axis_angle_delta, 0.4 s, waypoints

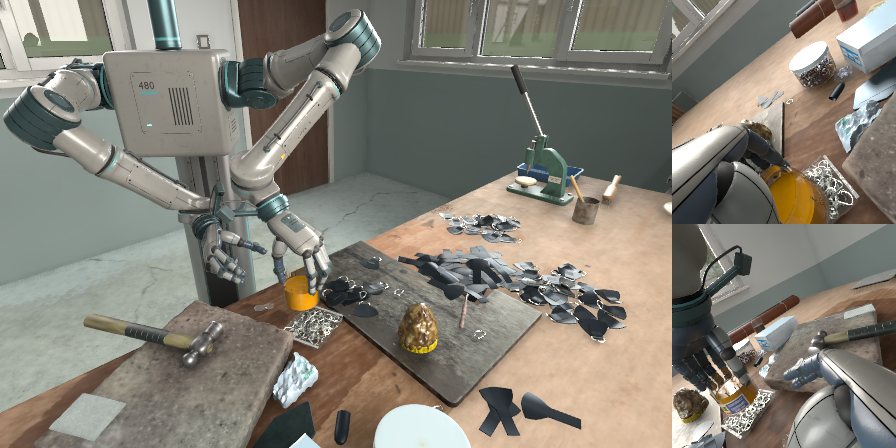R 368 201 88, 24 88 -41, 97 -25 2, 93, tips 15 -10 122, 24 103 119, 6 105 123, -9 32 78, -19 32 71. L 470 309 104, 1 0 -100, -54 -84 -1, 58, tips 16 -9 123, 21 -80 123, 4 -84 123, -13 -80 120, -27 -77 107. Camera 1090 354 527, -90 4 -44, 5 100 -1

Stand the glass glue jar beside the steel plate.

right position: 0.0 0.0 0.0; thumb: 0.0 0.0 0.0; middle: -0.1 0.0 0.0; ring: 0.0 0.0 0.0; little: 0.1 0.0 0.0
left position: -6.1 -2.2 -2.4; rotation: 0.01 0.20 0.98 2.8; gripper: 4.3; thumb: -0.2 -3.9 -1.2; index: -0.1 2.4 -0.4; middle: 0.1 1.6 -0.3; ring: 0.1 0.6 -0.1; little: 0.0 0.0 0.0
